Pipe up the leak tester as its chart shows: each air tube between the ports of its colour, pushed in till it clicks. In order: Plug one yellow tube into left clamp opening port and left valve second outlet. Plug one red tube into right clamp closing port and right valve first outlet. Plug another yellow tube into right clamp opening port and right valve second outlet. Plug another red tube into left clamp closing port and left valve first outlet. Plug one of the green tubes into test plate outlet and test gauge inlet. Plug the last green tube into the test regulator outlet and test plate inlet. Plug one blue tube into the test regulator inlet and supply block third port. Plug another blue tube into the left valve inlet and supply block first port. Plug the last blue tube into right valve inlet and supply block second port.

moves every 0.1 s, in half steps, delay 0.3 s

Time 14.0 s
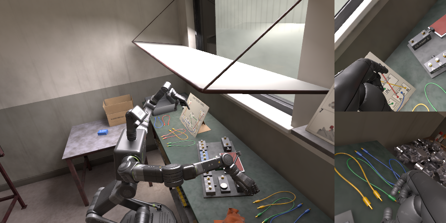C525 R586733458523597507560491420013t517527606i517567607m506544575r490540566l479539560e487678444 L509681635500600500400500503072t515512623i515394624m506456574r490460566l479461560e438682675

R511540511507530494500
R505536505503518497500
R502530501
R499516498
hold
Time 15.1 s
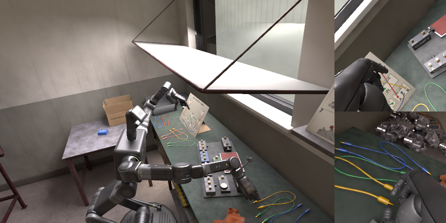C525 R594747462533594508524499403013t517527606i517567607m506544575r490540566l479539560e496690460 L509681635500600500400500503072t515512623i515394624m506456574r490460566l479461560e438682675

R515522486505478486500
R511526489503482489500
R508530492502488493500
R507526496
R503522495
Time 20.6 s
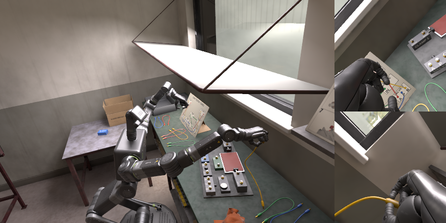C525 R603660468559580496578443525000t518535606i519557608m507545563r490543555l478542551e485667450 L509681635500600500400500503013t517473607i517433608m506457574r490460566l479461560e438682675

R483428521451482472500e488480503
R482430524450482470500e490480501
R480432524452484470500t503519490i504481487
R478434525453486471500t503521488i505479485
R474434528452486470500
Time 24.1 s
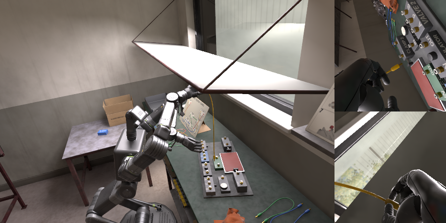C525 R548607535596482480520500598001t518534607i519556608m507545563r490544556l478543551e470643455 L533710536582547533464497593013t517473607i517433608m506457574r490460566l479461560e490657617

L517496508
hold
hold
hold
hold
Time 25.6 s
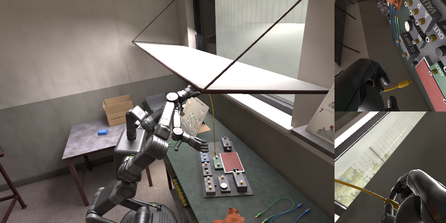C525 R548607536596482480520500598001t519534606i519556608m507545563r490544556l478543551e470642455 L542711536583547529467500594013t517473607i517433608m506457574r490460566l479461560e492662620

hold
hold
hold
hold
hold
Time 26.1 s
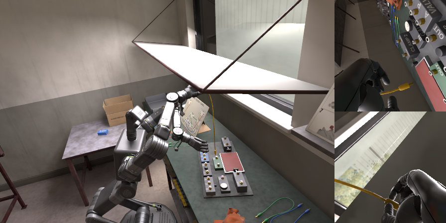C525 R548607536596482480520500598001t519534606i519556608m507545563r490544556l478543551e470642455 L542711536583547529467500594013t517473607i517433608m506457574r490460566l479461560e492662620

hold
hold
hold
hold
hold
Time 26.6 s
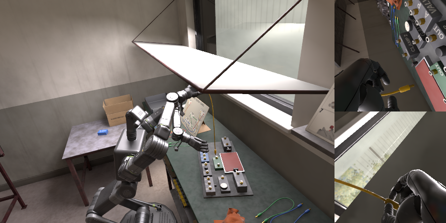C525 R548607536596482480520500598001t519534606i519556608m507545563r490544556l478543551e470642455 L542711536583547529467500594013t517473607i517433608m506457574r490460566l479461560e492662620

hold
hold
hold
hold
hold
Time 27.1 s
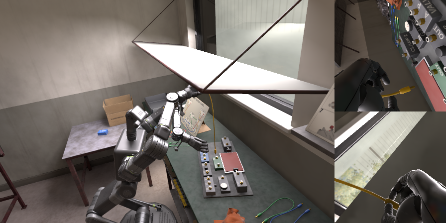C525 R548607536596482480520500598001t519534606i519556608m507545563r490544556l478543551e470642455 L542711536583547529467500594013t517473607i517433608m506457574r490460566l479461560e492662620

hold
hold
hold
hold
Rt501511495 L508508500501500498500
L518518499502500493500
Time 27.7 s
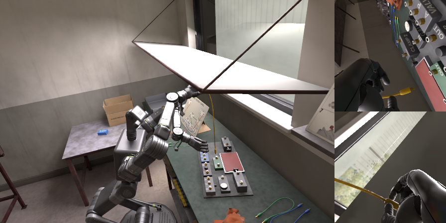C525 R548607536596482480520500598001t519534606i519556608m507545563r490544556l478543551e470642455 L542711536583547529467500594013t517473607i517433608m506457574r490460566l479461560e492662620

L532528502504502491500
L540528503503500489500e514524492
L546524508503500489500
L544516509502500491500
L541510512
L536504511
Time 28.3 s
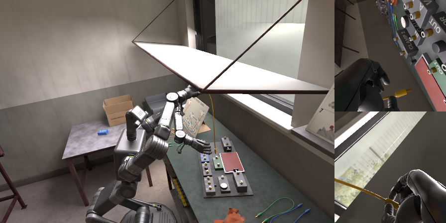C525 R548607536596482480520500598001t518534606i519556608m507545563r490544556l478543551e470642455 L549716537586541530467500594013t517473607i517433608m506457574r490460566l479461560e495667618

L530500511
L521498507t500497500i500503500
L514498505t500495500i500505500
L507498502
L503498503i501505500
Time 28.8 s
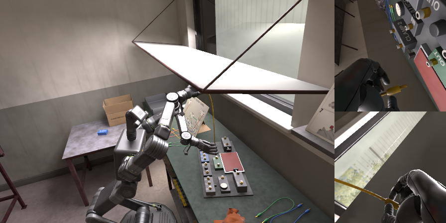C525 R548607536596482480520500598001t518534606i519556608m507545563r490544556l478543551e470642455 L559718539587538531467500594013t517473607i517433608m506457574r490460566l479461560e495671620

L501496502i501505500
L501496502t501498500i501505500
L500498500t500497500i500505500
L500498500t500498500i500503500
L500498500t501493496i501508496m500500498r500500499l500500498
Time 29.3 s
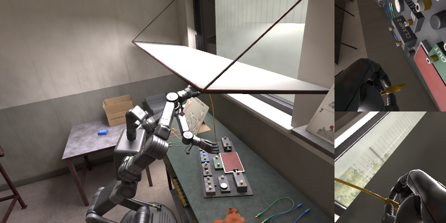C525 R548607536596482480520500598001t518534606i519556608m507545563r490544556l478543551e470642455 L561718540587538531467500594004t517468607i519441608m506457574r490460566l479461560e496671620

L501496502t502484490i503516490m500500497r500500497l501500497
Lt503478486i505521485m500500497
L500498500m500500497r500500497l501499497
Lm500500497r500500497
Lt503478486m500500497l500500498
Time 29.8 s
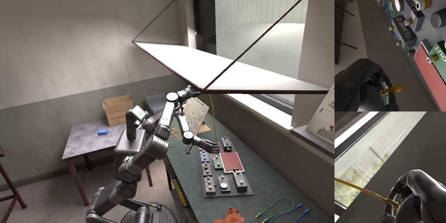C525 R548607536596482480520500598001t518534606i519556608m507545563r490544556l478543551e470642455 L561718540587538531467500594000t517465606i519444608m506457572r490460564l479461558e496671620

Lm500500497r500500497l500500498
hold
R496502495501502502500 L498488501502500499500m500500497r500499497l500499498e496488495
R496514486504502505500 L500474500506500498500e493476489
R498526476508504512500 L500454500510500499500i505521485m500500497l500499498e487462489
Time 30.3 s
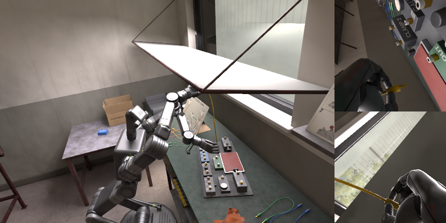C525 R548607536596482480520500598001t518534606i519556608m507545563r490544556l478543551e470642455 L562718540587538531467500594000t517465606i518444608m507456567r490460559l479460554e496671620

R497536468512506520500 L495434504512500499500e479452493
R498544461516510527500 L488412509515500500500m500499498r500499499e466434497
R497552459520514534500 L481394515517502502500
R497554459523516539500 L477382521518506503500
R498552461524518543500t500512495i502489493l501499500 L474372528516510504500r499499499l500499499
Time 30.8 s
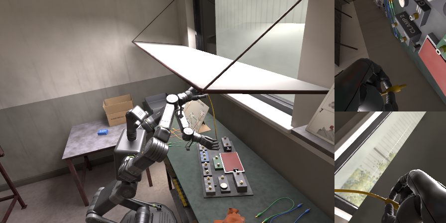C525 R548615529597496475524495597001t518534606i519556608m507545563r490544556l478543551e469644451 L561706541587535534467492594000t517465606i518444608m507456563r490459557l478459552e491661619

R497550466525520545500t500511495 L475374532512514505500e435442536
R496548470525520545500t501513494i502487492e499496504 L478378533505518505500e439456544
R496546472527520545500t502515492i501485490e502496506 L478382535499520504500
R498544469527522545500t503514492i502486490 L479386537493522504500
R499544467525522545500t502512494i501488492 L481388538490524503500
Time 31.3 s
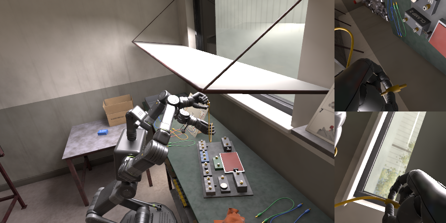C525 R547630519586536464542488590001t517535607i520556608m507545563r490544556l478542551e469645449 L556676547589534529476480595000t517465606i518444608m507455563r490458556l478458551e476645626

R500542463524522543500t502510495i501489493 L482384540485528500500
R500542456524522543500i502490493 L483386538482526497500
R499544451524524543500i498490493 L484390533482524495500e491520534
R499546452524522541500 L488404524485520492500e497514519
R502548460520520536500 L490418517487516491500e501510510
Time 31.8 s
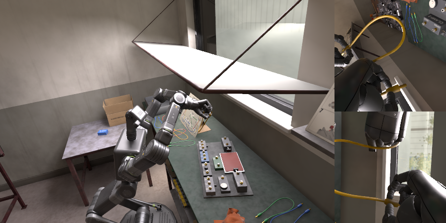C525 R546643510559572463562489577000t516534607i525555608m507545563r490544556l478542551e471647450 L552648555593536506497490599000t517465606i518444608m507455563r490458556l478458551e469647640

R503548474517516531500 L494438510490510494500e504506501
R503548489513514525500t503511495 L495456505495506497500e505500495
R501542502509510518500t502506498i500494497 L496472501e504496493
R496532509505504509500t499500500i500499500 L496484499e501496496
R496520509t499499500i500501500
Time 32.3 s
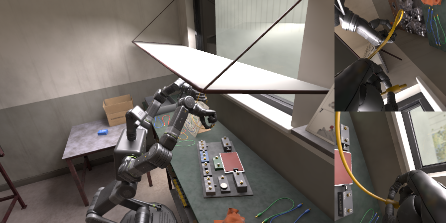C525 R546656503528591470576498565001t517534607i521556608m507545563r490544556l478542551e474651448 L550630559594532491509500600000t517465606i518444608m507455563r490458556l478458551e469649642

R497506505t499498500i500502500
R499498502t501497500i500506500m500499502r500499501l500499501
R498494501t500492500i498510499m500499506r500500503l501498503
Rt500490500i498512499m500498507r500499504l500498505
R498494501t500493501i497508500m500499507r500496505
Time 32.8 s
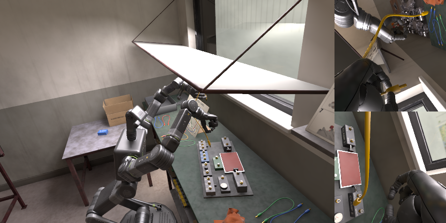C525 R546661504524593471577500564005t517532607i521559608m507545563r490543556l478541551e475652448 L550628559595531491510500600000t517465606i518444608m507455563r490458556l478458551e469649641

R497496497t500498499i498504500m500500505r500498505 L498498499
R495498489t500500499m500501504r500499505l501500502
R493498473
R490498457l500500502
R489510474r500500501l500500502e487508475
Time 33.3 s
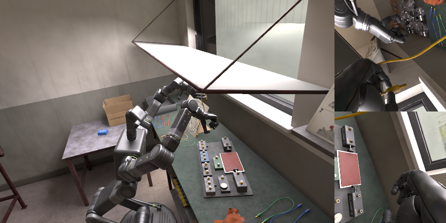C525 R546660503524593471577500564019t517523606i517570608m507543573r490540564l478539557e475652448 L550628559595531491510500600000t517465606i518444608m507455563r490458556l478458551e469649641

R486534518e498506492
R484556569494496493500e511504509
R484570602485490483500e522502527
R484572616480480472500e524500535
R487570611476472465500e526500541 L497500503498500501500
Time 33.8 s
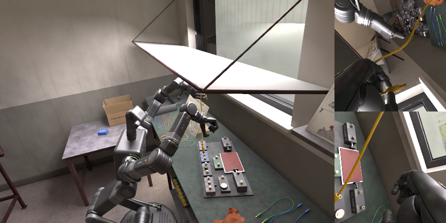C525 R544666504526592470577499564019t517523606i517570608m507544574r490540566l479539559e473654444 L550628558595531491510499600000t517465606i518444608m507455563r490458556l478458551e469649641

R490564600473466464500
R494564591475462463500
R497560580478458465500t500501500
R495562572480454466500t501506498i501494498m500500499r500500499l500500499
R483564567483450469500t500502500i500498500m499500500r499500500l500500501
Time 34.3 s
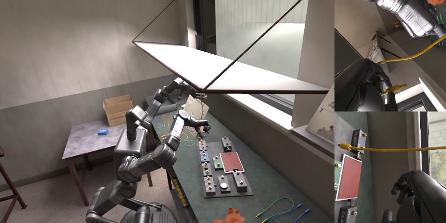C525 R543683530557573463559496581019t517523606i517570608m507544574r490540566l479539559e480655453 L550628559594531491510500600000t517465606i518444608m507455563r490458556l478458551e469649641

R467572569487448475500t500504499i500496499l501500500e525540499
R472572566490450478500t501511497i502490496m500500498r500500498l501500498e526544503 L497496497
R497566559493456483500t500499500i500499500m500500501r501500500l501500500e527546507
R530548542495466489500t500496502i499503502r500500501l500500501e524546506
R550526524498478494500e516530504
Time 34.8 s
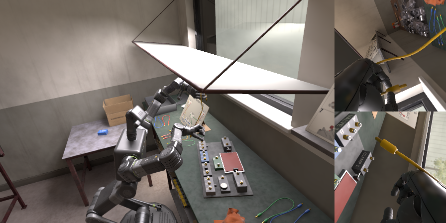C525 R540697547582553481524498597012t517528605i518566606m506544574r490540566l479539559e485662455 L550628559594532491510500600000t517465606i518444608m507455563r490458556l478458551e469649641

R552512507499490498500t500498501e509518504
R541500499
R524498498
R512496499
hold
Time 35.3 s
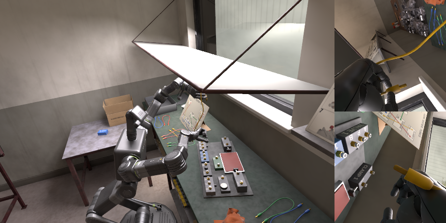C525 R550707555588547498503500600013t517527606i517567608m506544575r490540566l479539560e490670457 L550628559594532491510500600000t517465606i518444608m507455563r490458556l478458551e469649641

hold
hold
hold
hold
R497498497 L497498497
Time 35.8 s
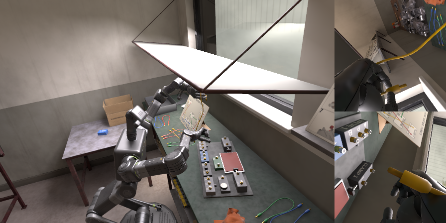C525 R551706555588547498503500600013t517527606i517567608m506544575r490540566l479539560e490670457 L550628559594531491510500600000t517465606i518444608m507455563r490458556l478458551e469649641

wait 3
R490474494
R485454490
R480438489
R482444488
R490460492
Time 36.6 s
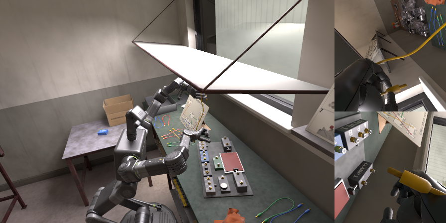C525 R551706555588547498503500600013t517527606i517567608m506544575r490540566l479539560e490670457 L550628559594532491510500600000t517465606i518444608m507455563r490458556l478458551e469649641

hold
hold
R498498499
hold
hold
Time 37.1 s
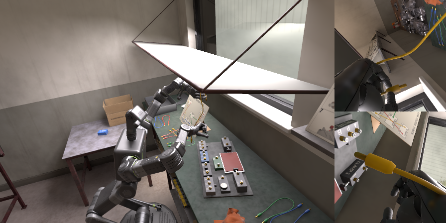C525 R548695553588547498503500600013t517527606i517567608m506544575r490540566l479539560e486663455 L550628559594531491510500600000t517465606i518444608m507455563r490458556l478458551e469649641

hold
hold
hold
R490498494
R478498487
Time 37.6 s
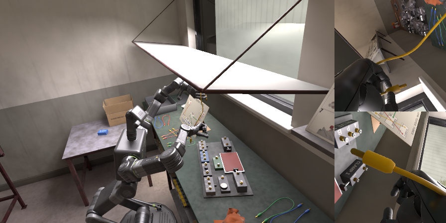C525 R548695553588547498503500600013t517527606i517567608m506544575r490540566l479539560e486663455 L550628559594531491510500600000t517465606i518444608m507455563r490458556l478458551e469649641

R465498477
R457498470e479492468
R455498471
R458498474
R468496480
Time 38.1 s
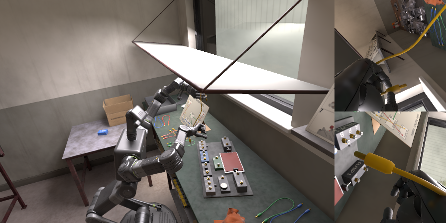C525 R544695550588547498503500600013t517527606i517567608m506544575r490540566l479539560e483663450 L550628559594531491510500600000t517465606i518444608m507455563r490458556l478458551e469649641

R477498485
R487498491
hold
hold
hold
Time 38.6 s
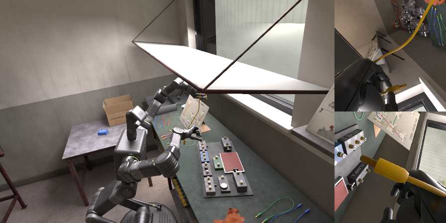C525 R536695545588547498503500600013t517527606i517567608m506544575r490540566l479539560e480662445 L550628559594531491510500600000t517465606i518444608m507455563r490458556l478458551e469649641

hold
R494494493
R492490486501502498500
R505484480508506492500
R523484477513512486500
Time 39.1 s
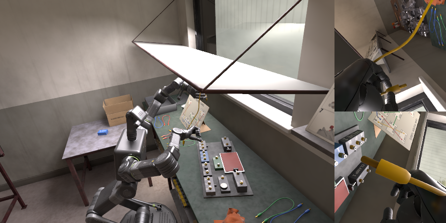C525 R535695545588547498503500600013t517527606i517567608m506544575r490540566l479539560e480662445 L550628559594531491510500600000t517465606i518444608m507455563r490458556l478458551e469649641

R541484474518516483500
R548484472521518478500
R554484471522518473500
R555484473523518471500
R557482472525516468500e519564495
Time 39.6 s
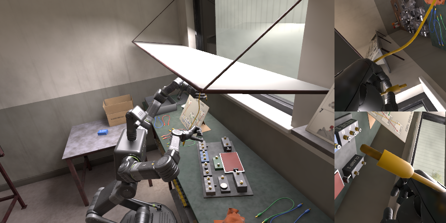C525 R539692540591540495509492599013t517527606i517567608m506544575r490540566l479539560e480666442 L550628559594531491510500600000t517465606i518444608m507455563r490458556l478458551e469649641

R555484473525514468500e517566495
R550484472520510468500e513566494
R548490470518506468500e509566494
R541490468516502467500 L498496499
R528496467516500467500
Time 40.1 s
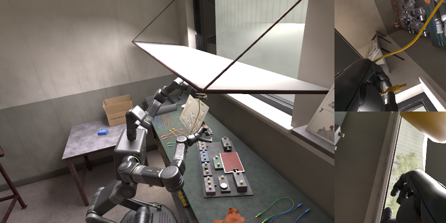C525 R555687533598517487518466592013t517527606i517567608m506544575r490540566l479539560e485685440 L550628559595531491510500600000t517465606i518444608m507455563r490458556l478458551e469649641

R502506470512496470500
R479510477509492471500
R461514486504488470500
R454516492502486470500
R451518495501482473500e474546474
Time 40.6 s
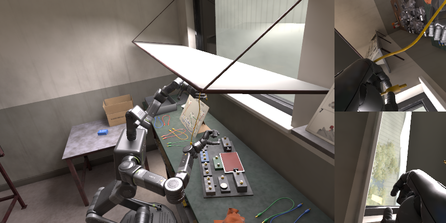C525 R562686526599495487509452587014t517527606i517567608m506544575r490540566l479539560e485698436 L550628559594531491510500600000t517465606i518444608m507455563r490458556l478458551e469649641

R451518497499480473500e472536474
R454518500496480476500
R455518502492478479500
R455516504491476482500
R458516505489476482500
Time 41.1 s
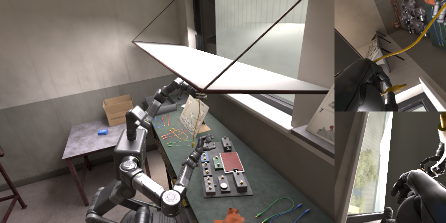C525 R551690524596471501484451586014t517527606i517567608m506544575r490540566l479539560e477712429 L550628559594531491510500600000t517465606i518444608m507455563r490458556l478458551e469649641

R460516507487474483500
R460516507484474486500
R459516509482472486500
R455516510480470487500
R454520513476466488500
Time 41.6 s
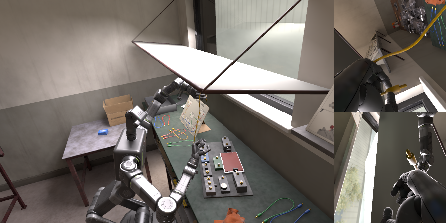C525 R540694526588458523460463584014t517527606i517567608m506544575r490540566l479539560e471713423 L550628559594531491510500600000t517465606i518444608m507455563r490458556l478458551e469649641

R450520516472464489500
R445522519466462491500
R442524524463460494500
R442524524463462494500
R445522525465468495500
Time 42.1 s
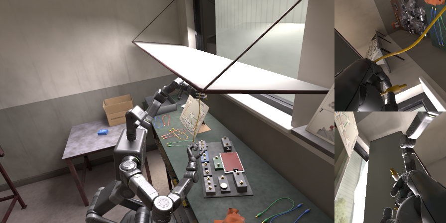C525 R530699529574457551438482576014t517527606i517567608m506544575r490540566l479539560e469706420 L550628559594531491510500600000t517465606i518444608m507455563r490458556l478458551e469649641

R452520523470474496500
R459516524475480499500
R468512519481486499500
R475508513487490499500
R485502506494494500500
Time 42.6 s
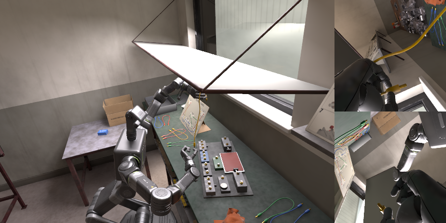C525 R515706536552475581417507555014t517527606i517567608m506544575r490540566l479539560e470690422 L550628559594531491510500600000t517465606i518444608m507455563r490458556l478458551e469649641

hold
hold
hold
hold
hold
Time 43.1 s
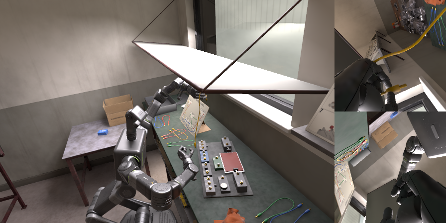C525 R511708539547481586414511549014t517527606i517567608m506544575r490540566l479539560e471688423 L550628559594531491510500600000t517465606i518444608m507455563r490458556l478458551e469649641

R499498502
R499498504
hold
hold
hold
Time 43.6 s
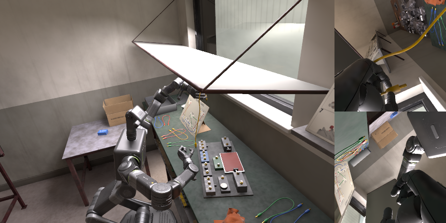C525 R511708539547481586414511549014t517527606i517567608m506544575r490540566l479539560e471688423 L550628559594531491510500600000t517465606i518444608m507455563r490458556l478458551e469649641

hold
hold
hold
hold
R495498491504498501500
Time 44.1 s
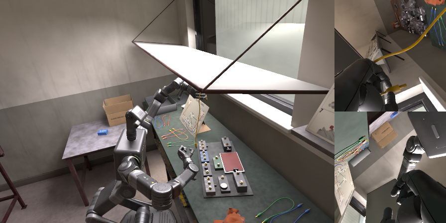C525 R511708539547481586414511549014t517527606i517567608m506544575r490540566l479539560e471688423 L550628559594531491510500600000t517465606i518444608m507455563r490458556l478458551e469649641

R493494481511496503500
R498478476520492505500
R501456475529490507500
R506436478538488510500
R509420481545490515500
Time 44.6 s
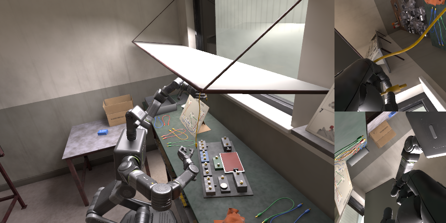C525 R510707537546477586413507548014t517527606i517567608m506544575r490540566l479539560e470690422 L550628559594531491510500600000t517465606i518444608m507455563r490458556l478458551e469649641

R510410485548492518500
R509406489551496521500e515520510
R508404492551502526500
R509404494548506530500
R509408495540512533500
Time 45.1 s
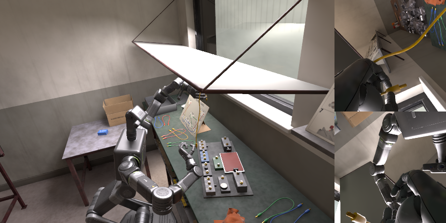C525 R513689531543454577410481539014t517527606i517567608m506544575r490540566l479539560e472695423 L550628559594531491510500600000t517465606i518444608m507455563r490458556l478458551e469649641

R505416496534514534500
R503428497525516532500
R504434499519516530500
R504444501511516526500e500486500
R502448501509516525500e503480503
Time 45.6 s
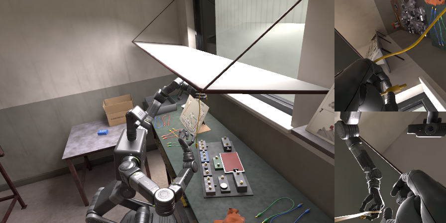C525 R516666529562444555423446532014t517527606i517567608m506544575r490540566l479539560e473699423 L550628559594531491510500600000t517465606i518444608m507455563r490458556l478458551e469649641

R502452501506516523500e503476503
R502456501504514522500
R504458501501514520500
R504462501499514521500
R505462503498514521500
